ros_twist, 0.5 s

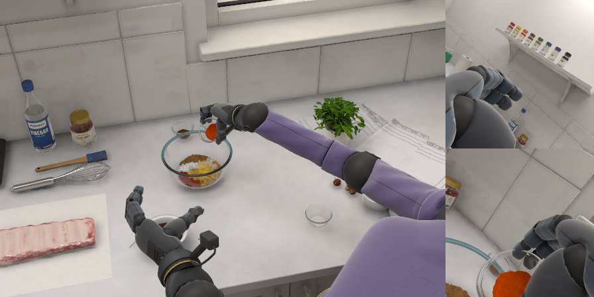R 755 -448 1059, 40 -4 -92, 82 -43 38, 56, tips 16 3 106, 26 75 107, 7 75 107. L 476 66 1360, 38 -92 -14, -92 -35 -16, 83, tips 17 11 104, 26 -92 107, 7 -92 107. Camera -8 584 2063, 44 -63 -64, -83 -55 -4

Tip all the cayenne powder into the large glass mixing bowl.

right_twist: {linear: {x: 0.011, y: 0.010, z: -0.004}, angular: {x: -0.61, y: 0.14, z: 0.33}}
right_gripper: {position: 0.042}
right_thumb: {thumb_x: 0.000, thumb_y: 0.000, thumb_z: 0.000}
right_index: {index_x: 0.000, index_y: 0.000, index_z: 0.000}
right_middle: {middle_x: 0.000, middle_y: 0.000, middle_z: 0.000}
left_twist: {linear: {x: 0.000, y: 0.000, z: 0.000}, angular: {x: 0.00, y: 0.00, z: 0.00}}
left_gripper: {position: 0.083}
left_thumb: {thumb_x: 0.000, thumb_y: 0.000, thumb_z: 0.000}
left_index: {index_x: 0.000, index_y: 0.000, index_z: 0.000}
left_middle: {middle_x: 0.000, middle_y: 0.000, middle_z: 0.000}
